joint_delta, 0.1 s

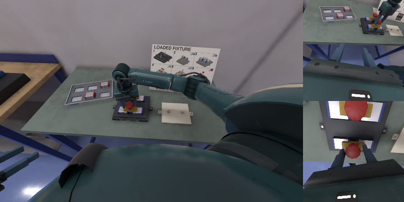R joints 59 22 -67 86 -119 97 69, 487 -90 95, 0 1 -100, -23 -97 0, 54. L joints -37 49 32 136 -96 53 -30, 359 278 201, 61 -56 -56, -67 -74 0, 54. Torso joints 486. Base. Head -26 50. Camera 99 -34 570, 58 -28 -76, -44 -90 0

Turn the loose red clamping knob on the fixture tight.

R528507459497530477223500 B500500500 E500500
